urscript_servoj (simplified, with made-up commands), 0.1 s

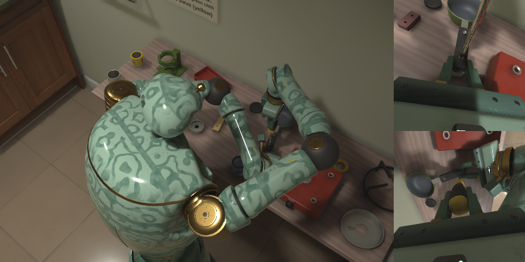R joints 120 15 -105 92 -98 97 108, 467 -27 216, 1 0 -100, -90 -44 -1, 28. L joints 88 -14 -113 87 100 -140 12, 459 -35 53, 67 43 -61, 54 -84 0, 25. Torso joints 328. Base. Camera -176 -598 1308, 31 51 -81, 83 -56 -4
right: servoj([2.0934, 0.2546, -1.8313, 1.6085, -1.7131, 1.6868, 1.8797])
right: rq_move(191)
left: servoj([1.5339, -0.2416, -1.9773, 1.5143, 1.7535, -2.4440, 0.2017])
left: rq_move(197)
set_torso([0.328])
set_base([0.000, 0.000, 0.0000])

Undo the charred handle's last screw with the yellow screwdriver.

right: servoj([2.0960, 0.2584, -1.8418, 1.6147, -1.7010, 1.6692, 1.5186])
right: rq_move(254)
left: servoj([1.5323, -0.2403, -1.9756, 1.5132, 1.7505, -2.4422, 0.1978])
left: rq_move(255)
set_base([0.000, 0.000, -0.0001])
